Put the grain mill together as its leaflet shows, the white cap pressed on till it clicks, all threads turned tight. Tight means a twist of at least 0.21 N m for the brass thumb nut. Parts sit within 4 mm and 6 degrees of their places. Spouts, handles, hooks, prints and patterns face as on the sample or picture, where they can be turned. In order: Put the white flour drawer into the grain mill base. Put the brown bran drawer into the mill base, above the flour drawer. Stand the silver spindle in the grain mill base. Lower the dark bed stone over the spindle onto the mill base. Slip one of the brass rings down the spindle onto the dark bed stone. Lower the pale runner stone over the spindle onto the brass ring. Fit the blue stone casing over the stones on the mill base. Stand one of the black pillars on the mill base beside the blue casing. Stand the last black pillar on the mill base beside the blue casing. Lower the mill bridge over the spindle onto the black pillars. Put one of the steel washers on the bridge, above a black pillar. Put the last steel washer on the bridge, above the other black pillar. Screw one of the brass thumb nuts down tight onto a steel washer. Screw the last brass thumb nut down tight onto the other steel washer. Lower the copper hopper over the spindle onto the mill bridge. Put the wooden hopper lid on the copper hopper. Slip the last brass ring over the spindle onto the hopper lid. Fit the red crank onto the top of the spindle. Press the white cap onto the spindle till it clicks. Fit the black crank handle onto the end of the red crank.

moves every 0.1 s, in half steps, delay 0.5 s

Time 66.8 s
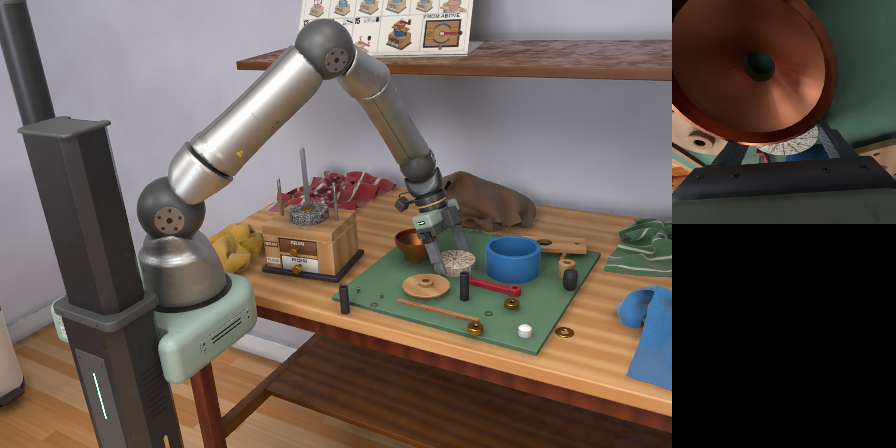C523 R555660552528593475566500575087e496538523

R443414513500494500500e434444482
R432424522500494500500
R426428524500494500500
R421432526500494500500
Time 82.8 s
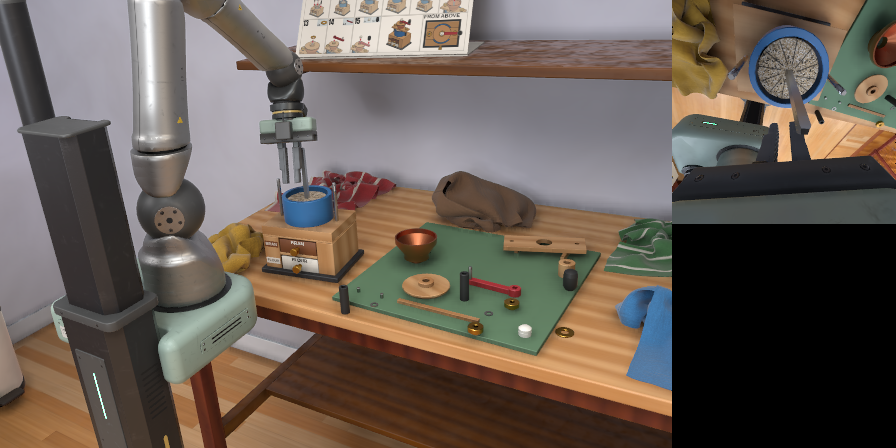C523 R474609559498595470598496479014e431504515

R592544461508534494500
R592544464508534494500e587522479
R592544464506534492500
R593544463506536492500
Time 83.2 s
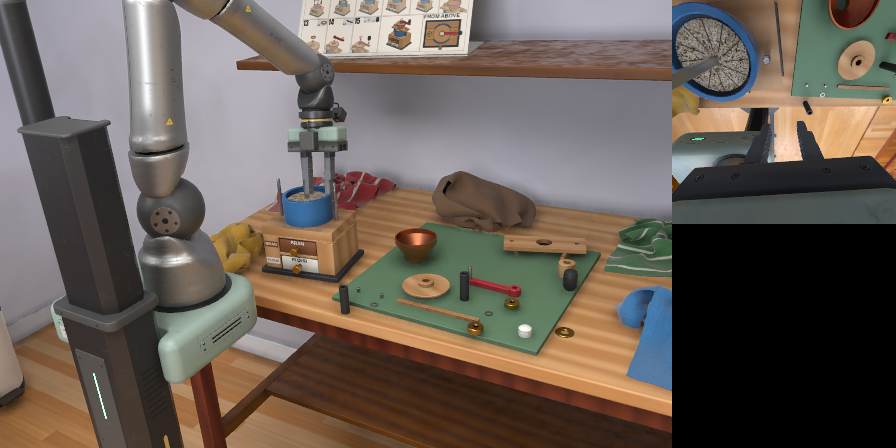C523 R490612545495597478588494453034e433504513

R592546464508536494500
R593546466508534494500
R592546464508528494500
R592546464508526494500
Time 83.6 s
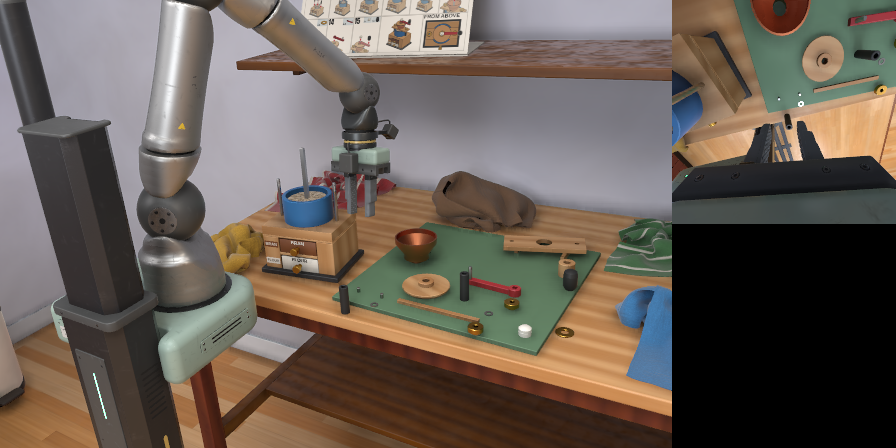C523 R509621536494599485573494432034e451507510

R589544465508528494500e566548477
R582542469505528494500e559546479
R560532477505526494500
R537520489505522494500
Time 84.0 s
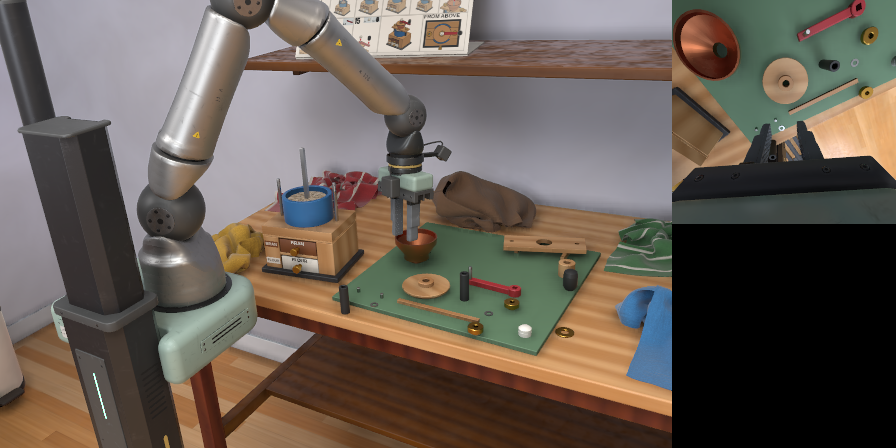C523 R530632528495600492551496414034e469514505

R515508497503512497500
hold
hold
hold
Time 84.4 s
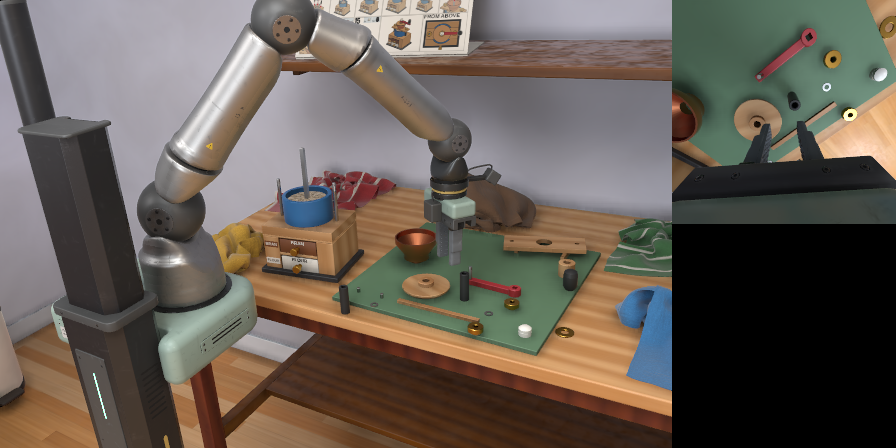C523 R549641520498600498532499405034e484525500

R499520502
R499538502
R500538500
R500528500
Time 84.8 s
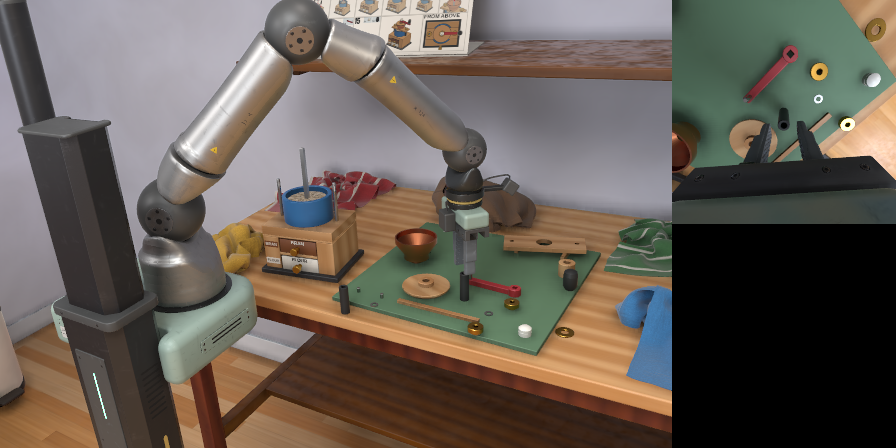C523 R554644518500600500522500402034e487527499

R500516500
hold
hold
R500500500500500500466
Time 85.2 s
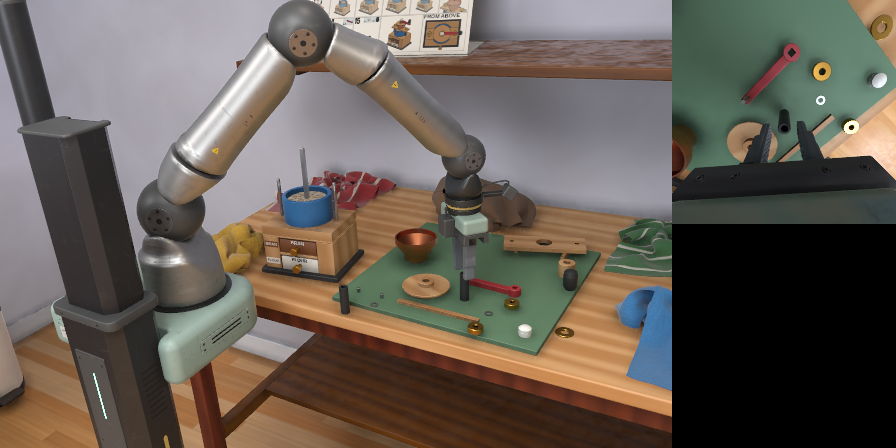C523 R554648518500600500522500403034e489529500

R500500500
hold
hold
hold
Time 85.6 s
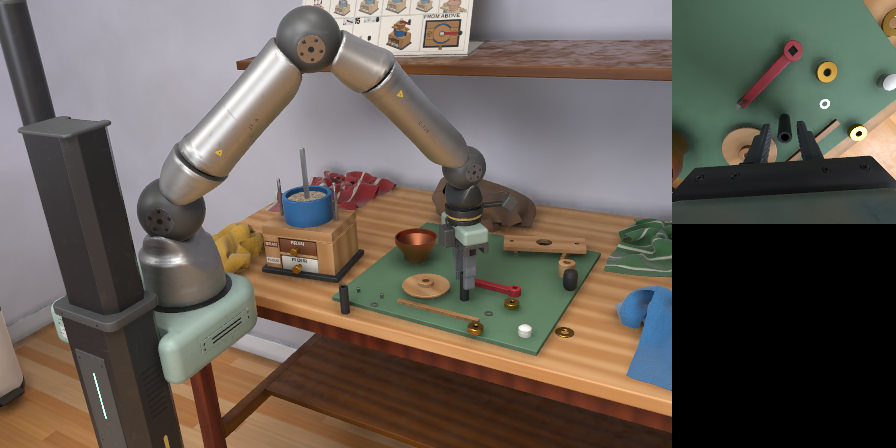C523 R554652518500600500522500403034e491531500

hold
R493476505500508500500
R481452513500516500500
R462436531500520500500
R446430546500520500500
R437428551500518500500
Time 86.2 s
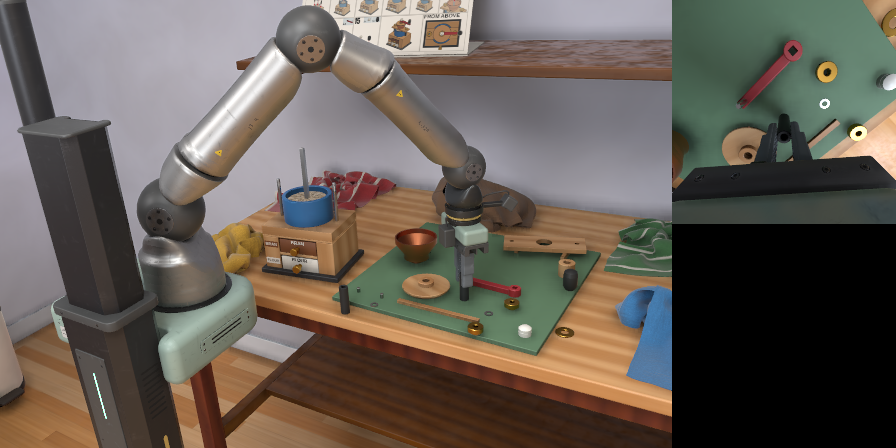C523 R554652518500600500522500403017e491531500

R434430552500514500500
R437430551502516501500
R435428553502518501500
R435430553502520501500
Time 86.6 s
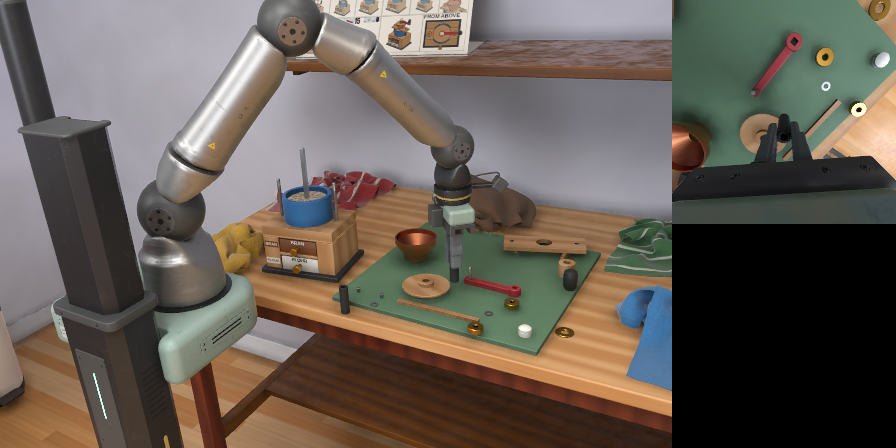C523 R548641523501600500511500401017e484525503

R435432553499518502500
R434434555499518502500
R431436555502518501500
R429442558502520501500
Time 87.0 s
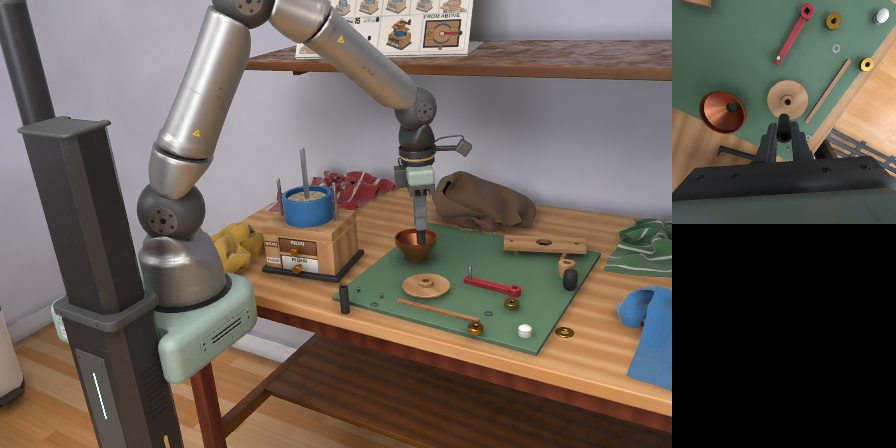C523 R534625535501600501498501400017e467514509

R426452561500524500500
R421466564499524502500
R421480564502522501500
R437500551502520501500
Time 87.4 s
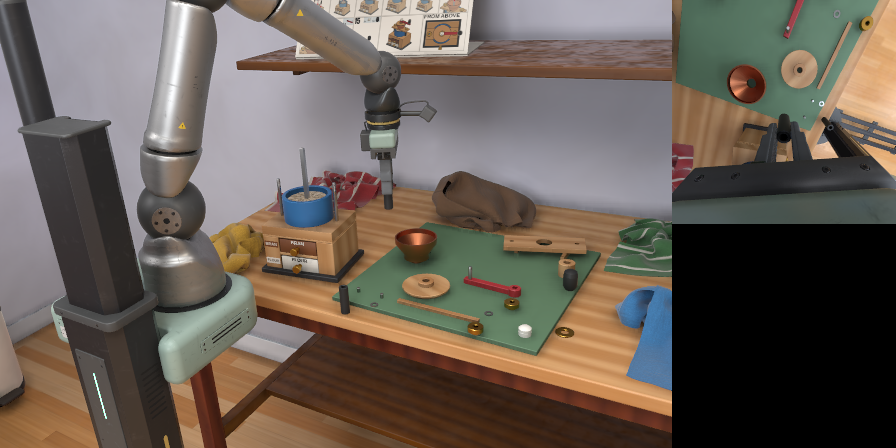C523 R519610547501600500483500401017e450507512

R455514536500518500500
R478512521
hold
R500500500502500501500
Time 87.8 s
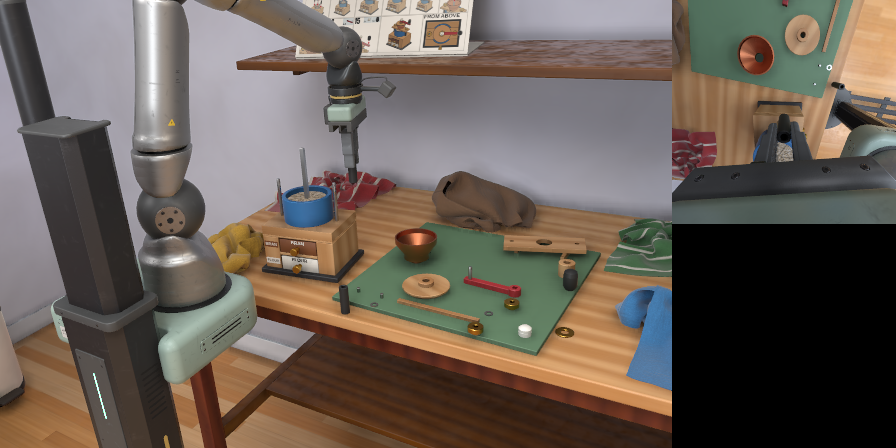C523 R502601560501600500467500406017e436504513

hold
hold
hold
R500504500
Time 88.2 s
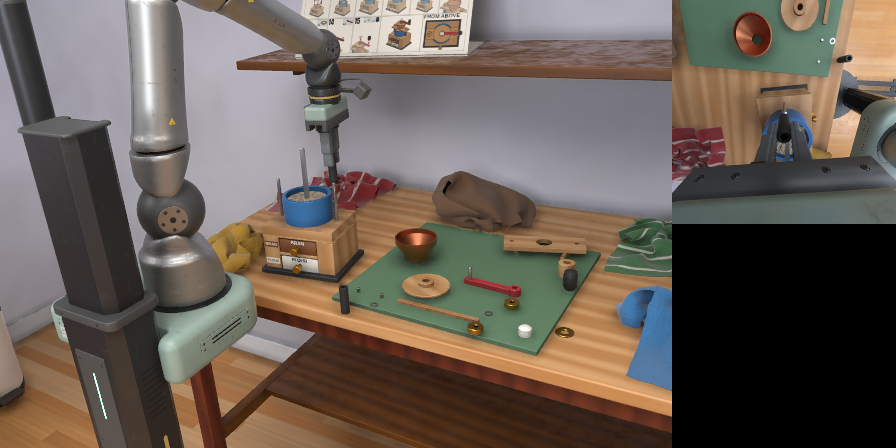C523 R494603567501600500457501410017e432504514

R500508500497500500500
R500510500
R502510501
R500508500
hold
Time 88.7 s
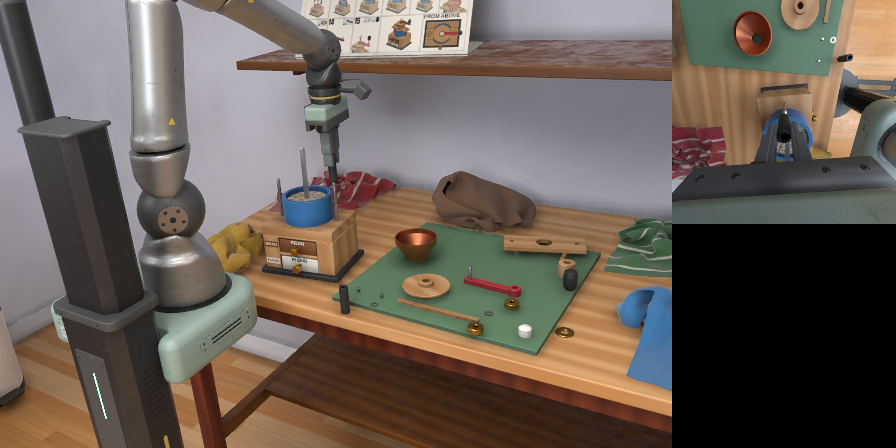C523 R494603567501600501457501410017e432504514

hold
hold
R500522500
R500548500
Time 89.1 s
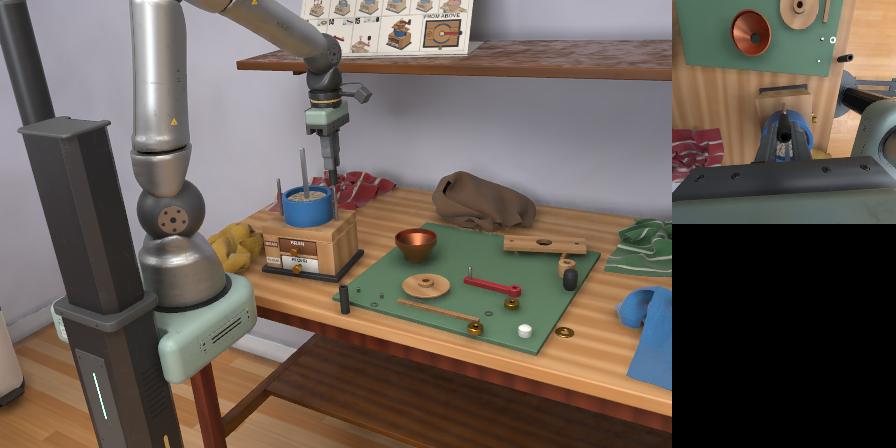C523 R494605567500600499457500410017e434504514

R501564498
R501564498e545508509
R500560500
R500550500
R499534502
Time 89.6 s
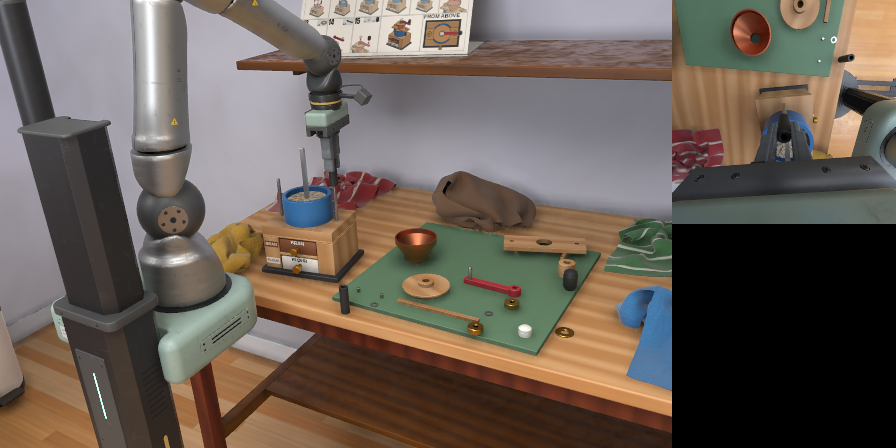C523 R494607567501600500457500410017e435504515

R500520500
hold
R500502500
hold
